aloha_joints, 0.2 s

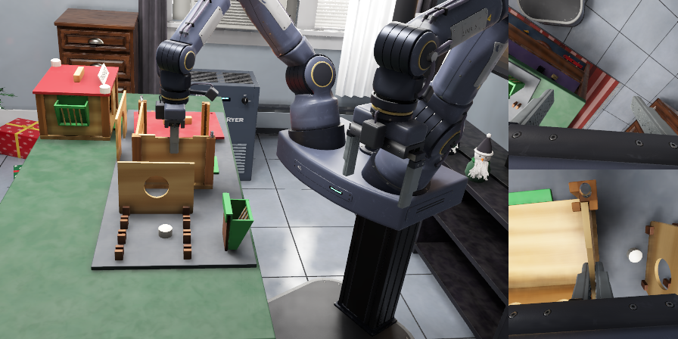R joints 10 34 17 97 -36 58 56, 485 -210 123, 0 0 -100, 49 87 0, 6. L joints 5 9 -4 92 -20 77 -4, 419 343 274, 0 0 -100, 0 100 0, 110. Torso joints 528. Base. Camera 1052 793 660, -57 -69 -45, -80 60 8
[0.084, 0.162, -0.066, 1.604, -0.345, 1.336, -0.075, 1.00, 0.168, 0.590, 0.304, 1.690, -0.625, 1.011, 0.976, 0.05, 0.528, 0.000, 0.000, 0.000]

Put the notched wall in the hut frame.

[0.084, 0.163, -0.066, 1.603, -0.345, 1.336, -0.075, 1.00, 0.167, 0.595, 0.301, 1.693, -0.628, 1.002, 0.978, 0.00, 0.527, 0.000, 0.000, 0.000]
